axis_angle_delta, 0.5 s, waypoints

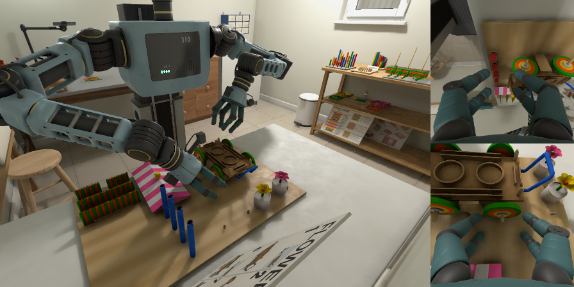R 455 -105 42, 9 65 -76, 100 -4 8, 65, tips 18 -41 131, 19 41 131, -19 40 131, -19 -40 131. L 302 61 105, 4 -54 -84, 100 -2 5, 38, tips 19 27 131, 19 -27 131, -19 -27 131, -19 27 131. Base. Camera 829 -360 429, -69 51 -51, 59 80 0

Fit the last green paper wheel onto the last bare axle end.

right position: 0.0 -0.5 0.0; gripper: 5.9; thumb: 0.0 0.6 0.0; index: 0.0 -0.5 0.0; middle: 0.0 -0.5 0.0; ring: 0.0 0.5 0.0
left position: 0.0 0.0 0.0; thumb: 0.0 0.0 0.0; index: 0.0 0.0 0.0; middle: 0.0 0.0 0.0; ring: 0.0 -0.1 0.0
base: 0.0 0.0 0.0
